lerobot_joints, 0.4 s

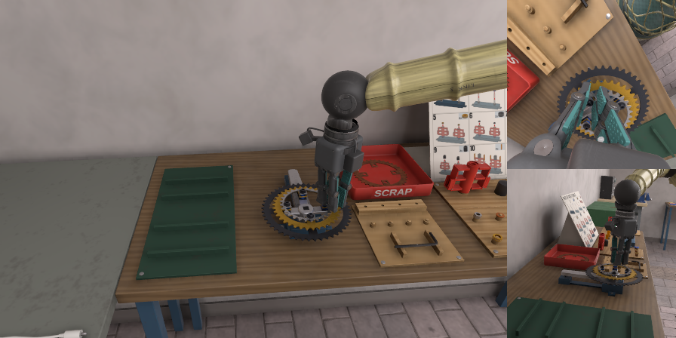R joints 136 32 56 110 124 73 38, 655 -76 95, 1 0 -100, -40 92 0, 15. Torso joints 431. Camera 119 229 558, 81 -20 -55, -25 -97 -2
{"j1.pos": 135.6, "j2.pos": 32.1, "j3.pos": 56.0, "j4.pos": 110.3, "j5.pos": 124.2, "j6.pos": 73.3, "j7.pos": 38.1, "grip.pos": 13, "t1.pos": 431.5}

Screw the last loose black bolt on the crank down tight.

{"j1.pos": 129.3, "j2.pos": 35.2, "j3.pos": 63.4, "j4.pos": 109.2, "j5.pos": 119.3, "j6.pos": 79.1, "j7.pos": -8.9, "grip.pos": 13, "t1.pos": 431.5}
